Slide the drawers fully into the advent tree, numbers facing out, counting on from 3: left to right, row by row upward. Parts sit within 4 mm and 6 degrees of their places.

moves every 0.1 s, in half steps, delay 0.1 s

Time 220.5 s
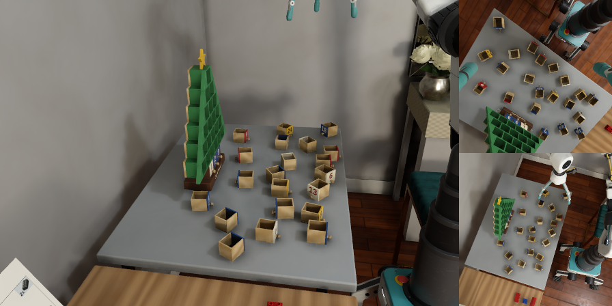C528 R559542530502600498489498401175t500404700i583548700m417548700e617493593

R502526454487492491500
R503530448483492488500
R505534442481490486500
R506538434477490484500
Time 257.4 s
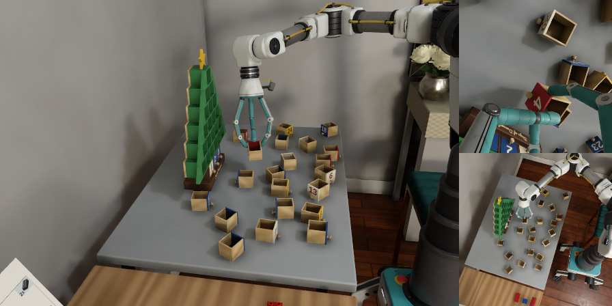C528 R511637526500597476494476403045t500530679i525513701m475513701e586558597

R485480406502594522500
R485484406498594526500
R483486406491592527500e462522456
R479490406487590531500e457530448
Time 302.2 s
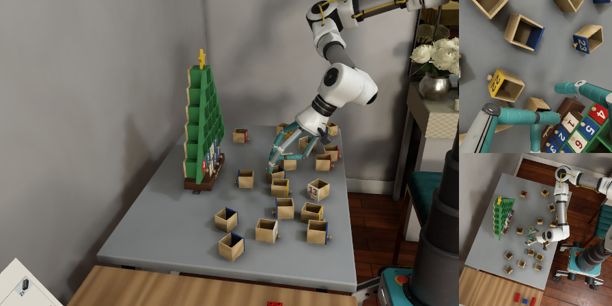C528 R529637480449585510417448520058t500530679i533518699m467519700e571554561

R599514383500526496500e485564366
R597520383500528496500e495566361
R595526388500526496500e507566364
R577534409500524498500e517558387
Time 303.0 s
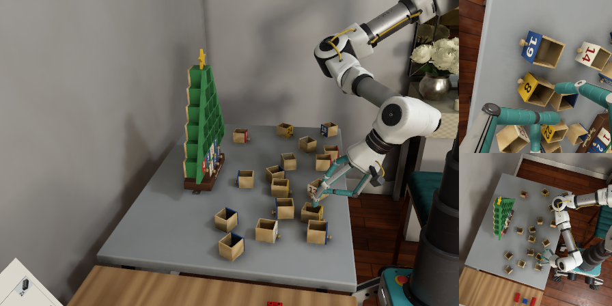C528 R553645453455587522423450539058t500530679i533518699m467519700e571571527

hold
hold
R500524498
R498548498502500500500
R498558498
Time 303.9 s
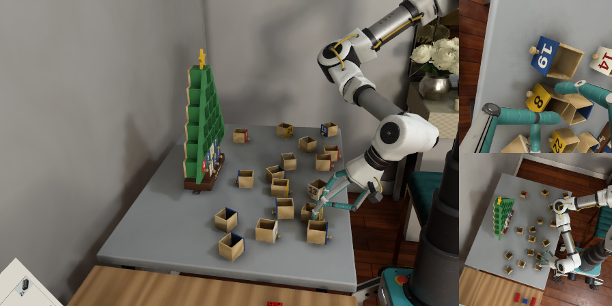C528 R553655453455586523423450539058t500530679i533518699m467519700e574575525

hold
hold
Ri492496501m509495500
Ri494497501m507496501
Ri493497501m507496501
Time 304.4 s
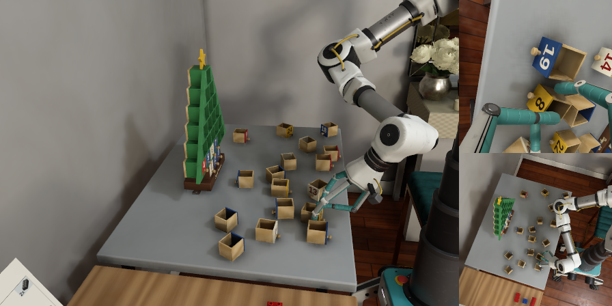C528 R553656453455586523423450539054t500530679i531517700m469518700e574575525

Ri493496500m507496500
Ri492496500m509495499
Ri491495499m510495498
Ri492497499m509497499
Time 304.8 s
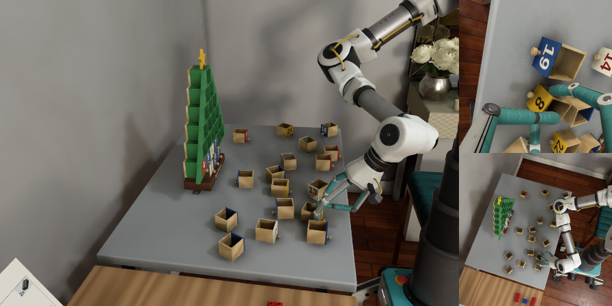C528 R552655453455586523423450539045t500530679i525514701m475513701e574575525

hold
hold
R502478496
R500458498
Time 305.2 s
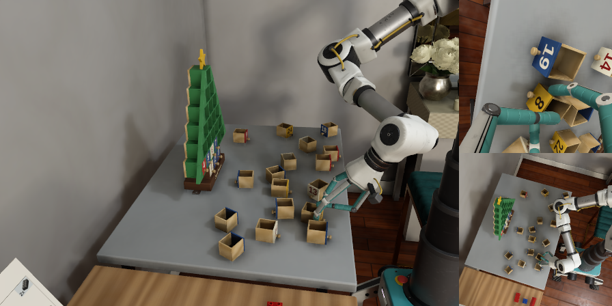C528 R553655453455586523423450539045t500530679i526513701m475512701e574575525

R495438510500498500500
R489432527500494502500e480466540
R474432564502490504500e477452578
R459436597501486506500e479440613
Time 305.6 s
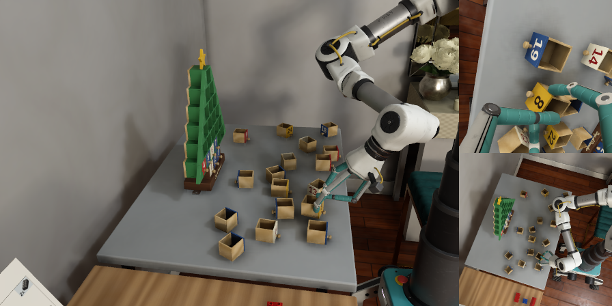C528 R551646456454586522422450538044t500530679i526512701m476512701e571570531

R446444622501484506500e489434640
R441454633501482506500e502430651
R437464637503482506500e516432652
R435470636503482506500e530432649
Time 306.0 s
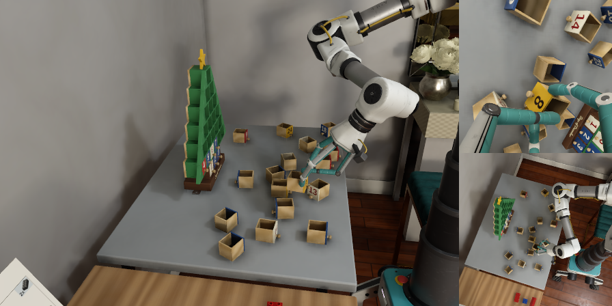C528 R543638472450585518421447531044t500530679i526512701m476512701e570562549

R433476636503484508500e541434642
R431480636503484508500e553438640
R427484636503484508500e562442630
R425488634503482508500e569446619
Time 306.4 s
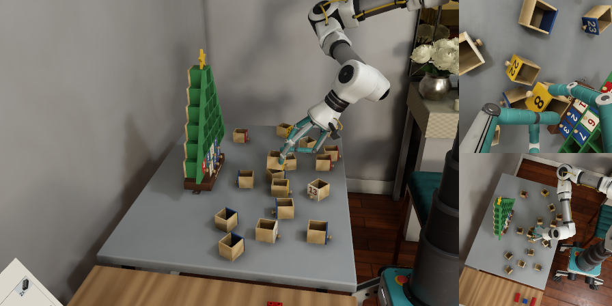C528 R532634495445582514421443523044t500530679i526512701m476512701e575551573

R419490631503482508500e572450607
R418496629505482509500e572458593
R410500624505484509500e565466576
R407504616503484510500e555476557
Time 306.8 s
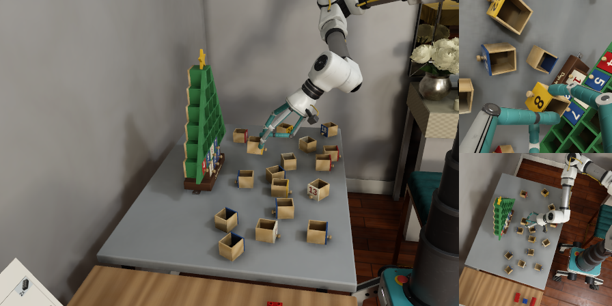C528 R518633517440580510421440513044t500530679i526512701m476512701e587543591

R413508590503486508500e537482538
R426510565503488506500
R453506534
R477502514
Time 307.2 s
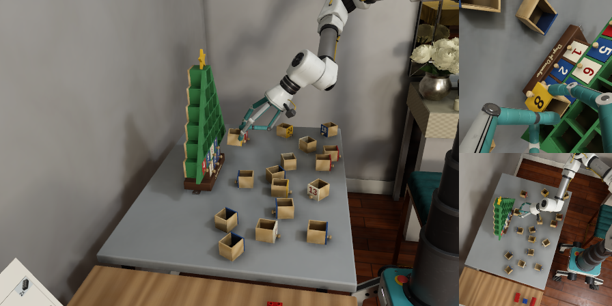C528 R503634534436577506423436506044t500530679i526512701m476512701e593539598

R494498503500498502500
hold
R502498498500500502500
hold
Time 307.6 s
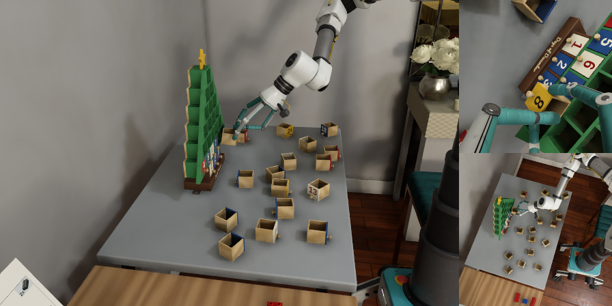C528 R500634536436576505424435504044t500530679i526512701m476512701e594539598

hold
hold
hold
R495506506500498500500
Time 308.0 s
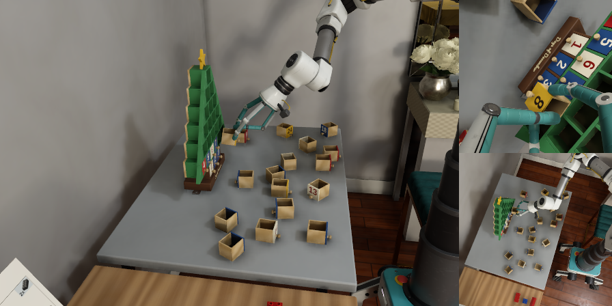C528 R500635536435576505424435504044t500530679i526512701m476512701e594539598

R489512513498498502500
R488516517
R493512511
R497508508
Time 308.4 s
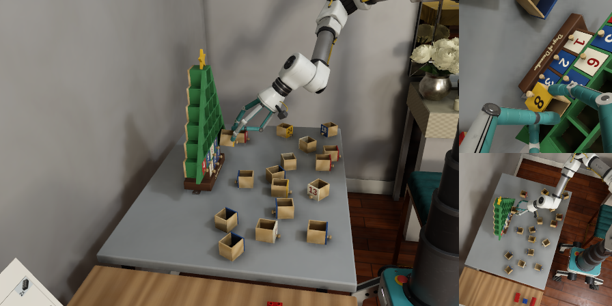C528 R498637538435576504425434504044t500530679i526512701m476512701e595541599

R498504504
R492498501500504496500
R486492497499508492500
R475484492498514484500
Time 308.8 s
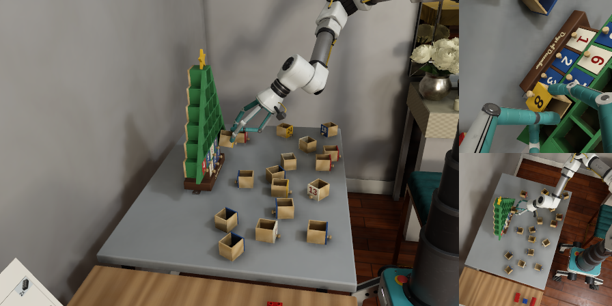C528 R497638539435576504424435505044t500530679i526511701m476512701e595541599

R469482489496520478500e451462463
R463480490496520478500e451460461
R464484495498516482500e455468462
R474490496
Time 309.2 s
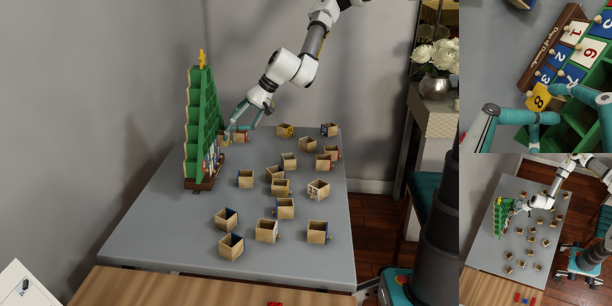C528 R492636538445583508418444514044t500530679i526512701m476512701e588536594

hold
hold
hold
hold
Ri508505500m492505500
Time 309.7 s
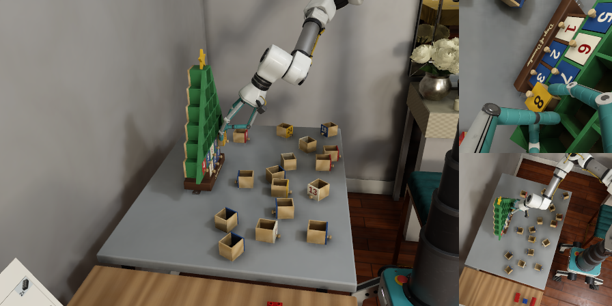C528 R490635538448585510417447517044t500530679i526512701m476511701e584534591

hold
Ri509505500m491505500
Ri503503499m495504499
Ri500502499m498502499
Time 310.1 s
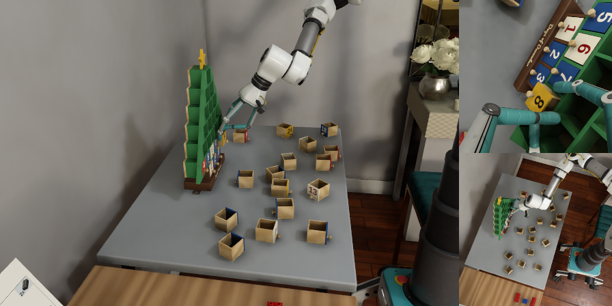C528 R490635538448585510417447517056t500530679i534517701m468516701e584534591

Ri498501499m501501499
Rm501500499
Ri499500499
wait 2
R527500494502492502500
R547504490504480504500
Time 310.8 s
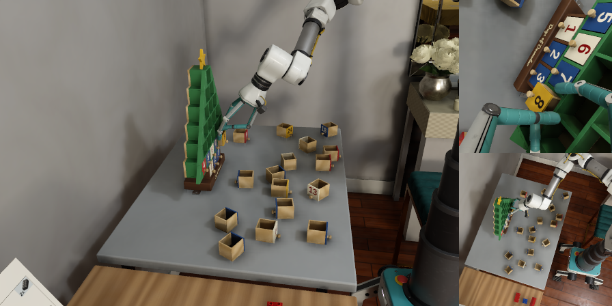C528 R490635538448585509417447516057t500530679i533518700m467518700e585534591

R554504479503470508500
R541504470501464510500
R519504464499466508500
R499504464499472506500e504504502
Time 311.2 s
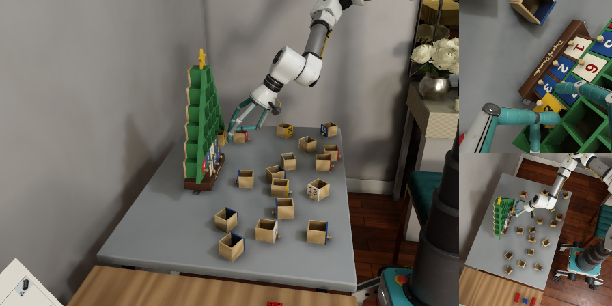C528 R497636534443582502418443502057t500530679i533518700m467518700e589535595

R482502476e493498493
R473500487e487494489
R468498499
R470496501500498502500
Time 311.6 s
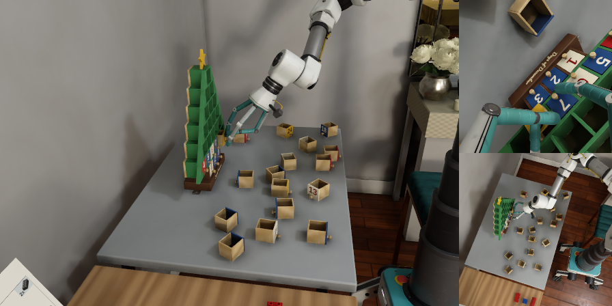C528 R494637530442581496419442495057t500530679i533518700m467518700e589536595

R476496504
R484496502
R492498501500500500500
Rm500501500
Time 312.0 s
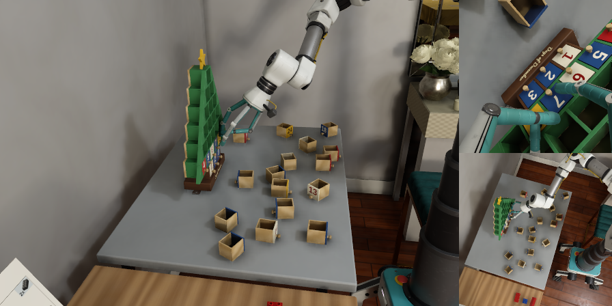C528 R490637531441581496419441494057t500530679i533518700m467518700e587535593

R498498498m499503500
Rm498505500
Rm497507500
Rm497509501
R514494503500502500500m496511501
R535492515500506498500m497511501
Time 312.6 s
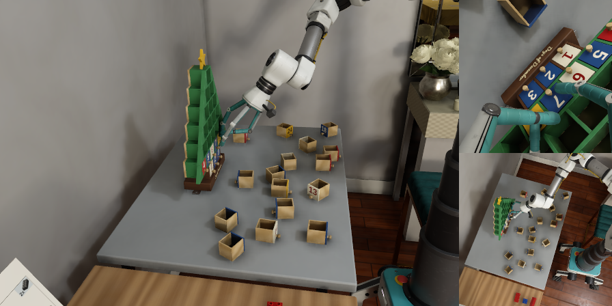C528 R490637531441581496419441495056t500530679i533518700m468518699e587535593

R558490546501514494500m496510501
R572492589499520492500m498501501e567482561
R572496627499524490500m501493500e580478568
R564502653499528490500m502492499e596492571
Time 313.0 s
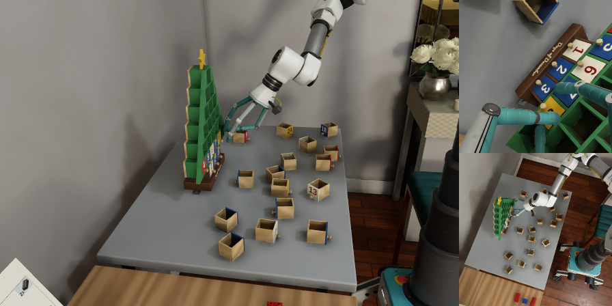C528 R499636541444583500417444501062t500530679i533518700m465527700e596533602

R551512662499528490500m502494499
R543524665501528492500
R532536646501526492500m501499500
R524546611501524494500
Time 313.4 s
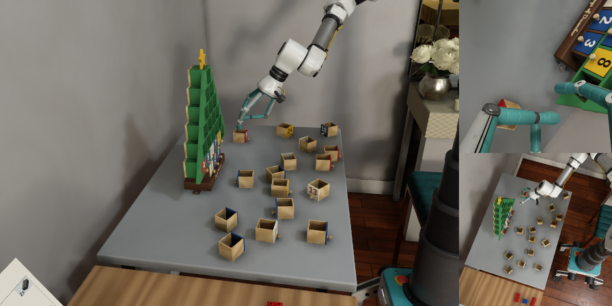C528 R506638564448585507416448513058t500530679i533518700m466519699e608534609

R512542567500518496500
R507528533
hold
hold
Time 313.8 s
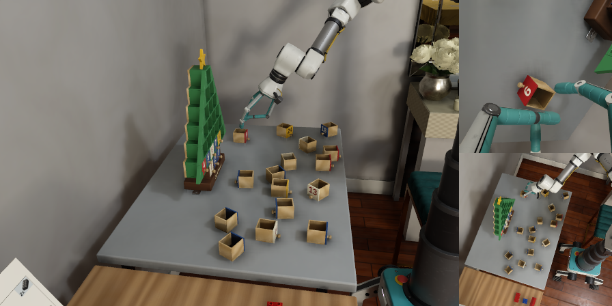C528 R509645580452587512416450523057t500530679i533518700m467519699e612536611

R502498498
hold
R500502498
R500522498
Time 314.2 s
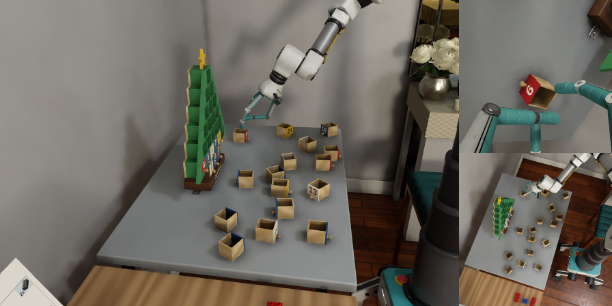C528 R510646580452587513416450523057t500530679i533518700m467519699e612536611

R500544500e489518491
R500554500e487522489
R502548498
R502528498
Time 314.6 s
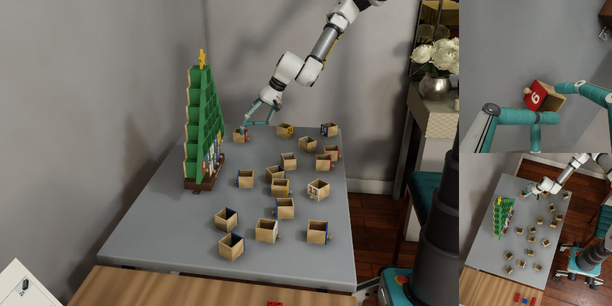C528 R509653581452587513416450523057t500530679i533518700m467519699e610539610

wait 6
R500496498
hold
hold
Ri494497501m506496501
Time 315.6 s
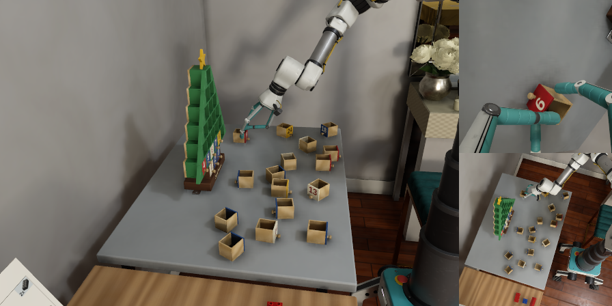C528 R509656581452587513416450523057t500530679i533518700m467519699e610541609

hold
Ri493496501m507496501
Ri492496500m508496500
Ri492495500m508496500
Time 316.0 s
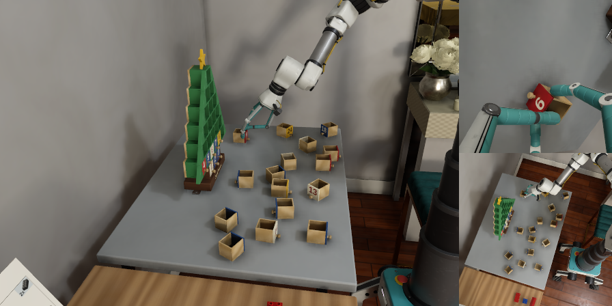C528 R509655581452587513416450523046t500530679i526514701m474515701e609541609

Ri490495499m509495499
Ri491497499m509496499
Rm509497498
Rm509498498
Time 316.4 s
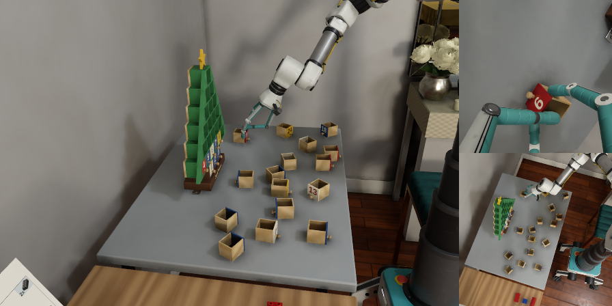C528 R509655581452587513416450523045t500530679i525513702m474513702e609541609

hold
hold
R502476498
R502456496502498500500
R503434490502496504500
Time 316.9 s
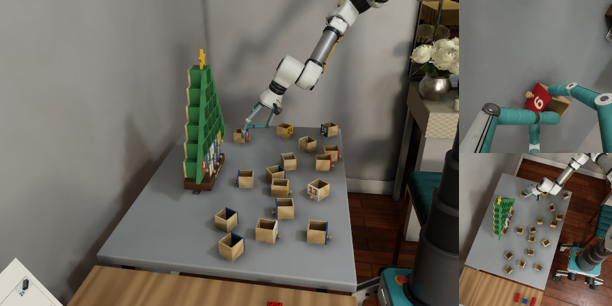C528 R509653581452587513416450523044t500530679i525512702m475513701e610539610

R506428478501494506500
R508422453501490508500e519474514
R511420423501486510500e511476509
R510428394503484512500e500488502
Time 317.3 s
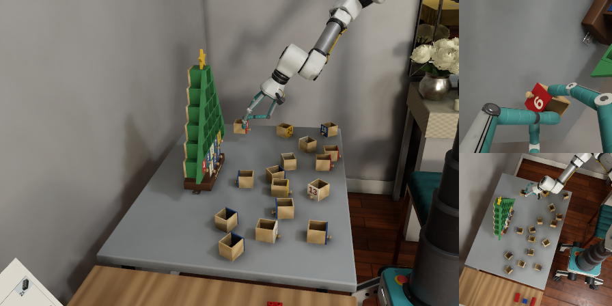C528 R510642576449585512417447519044t500530679i525512702m475513701e613536612

R507442378503484514500e481500490
R494462369502484516500
R480478374502484516500
R463496406503486514500
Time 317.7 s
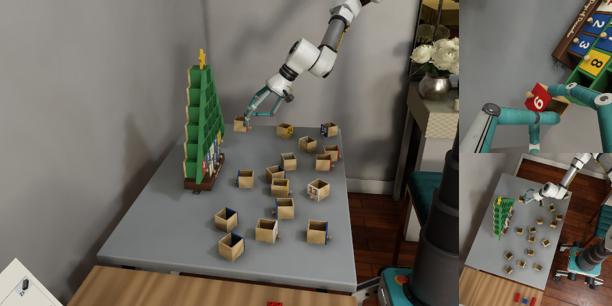C528 R510633557441580508420440511044t500530679i525512702m475513701e610535610

R455508446503488510500
R464510479
hold
hold
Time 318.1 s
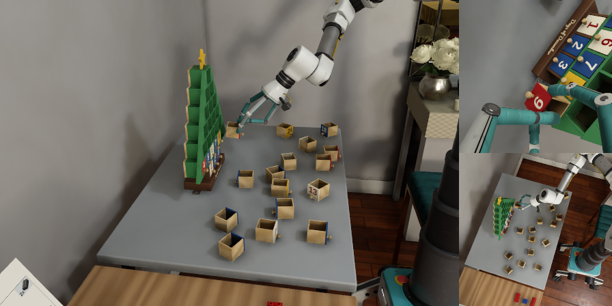C528 R502635547436577505423436505044t500530679i525512702m475513701e603540605

R500496498500500502500
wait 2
R502498498
R500502502
R493510509498498502500
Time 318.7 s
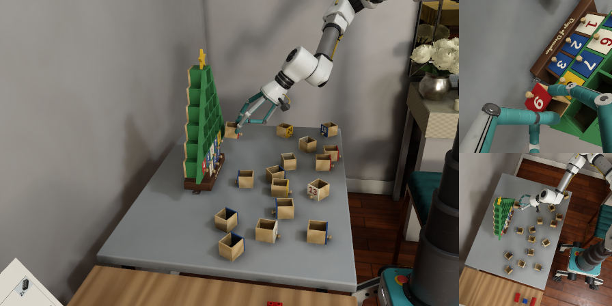C528 R502634547436576505424436505044t500530679i525512702m475513701e603540605

R489514513
R489514513e504502502
R493510507
R495506506
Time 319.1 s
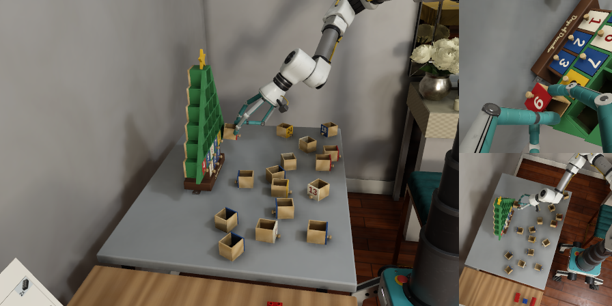C528 R501637549435576504424435505044t500530679i525512702m475513701e603541605

R496502502500502498500
R492496499499506494500
R482488494497512488500
R471482491496518480500
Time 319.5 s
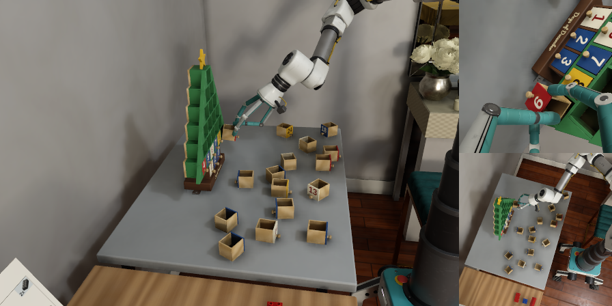C528 R499638550436577504423436506044t500530679i525511702m475513701e602541605

R465480491496520478500
R463482492496518480500
R470486495e464476475
R480490496499508494500
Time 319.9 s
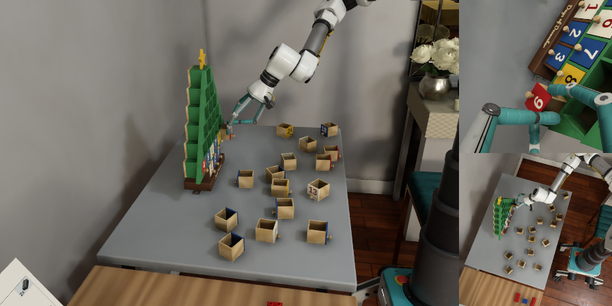C528 R495636549446584508418445515044t500530679i525511702m475512701e595536600

hold
hold
hold
hold
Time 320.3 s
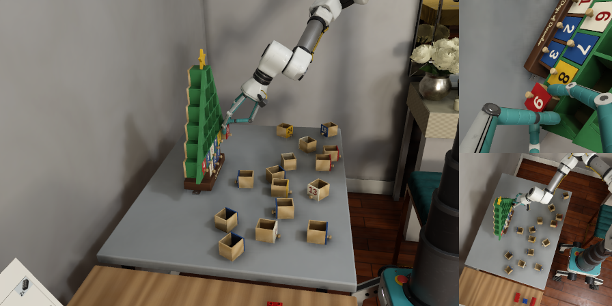C528 R492635549448585509417448519044t500530679i525511702m475512701e592534598

Ri508505500m492505500
hold
Ri509505500m491505500
Ri505503499m495503499
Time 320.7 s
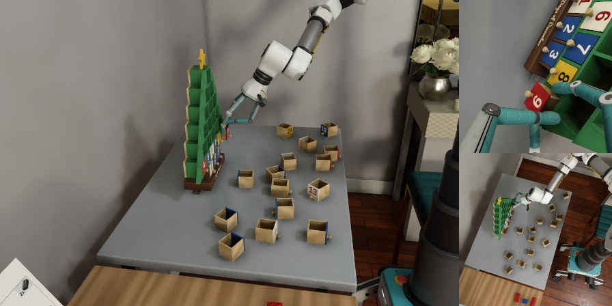C528 R492635549448585509417448519055t500530679i532516702m468517701e592534598

Ri501502499m499501499
Ri499501498
Ri498501499m502500499
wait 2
R529500495504488502500
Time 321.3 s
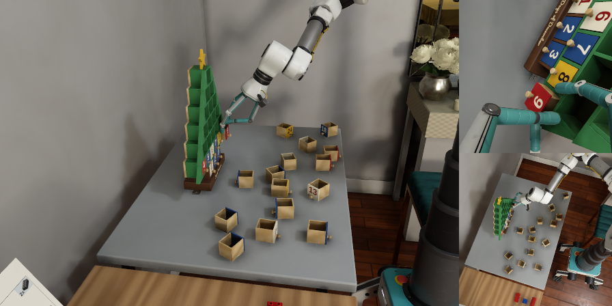C528 R492635549448585509417448519057t500530679i533519700m467518699e592534598

R549504489506478505500
R556506479505466509500
R543504470503462510500
R519504466501466510500
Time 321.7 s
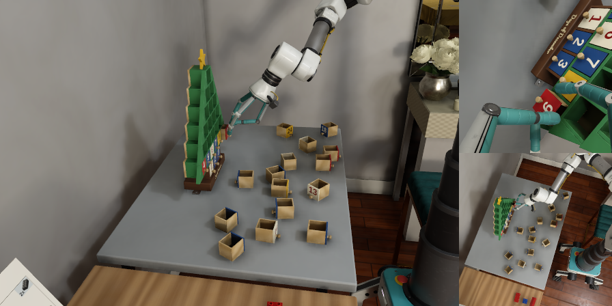C528 R499636547445583505417445507057t500530679i533519700m467518699e596535601

R499504466499472508500
R482502474e491500493
R473500487
R468498497
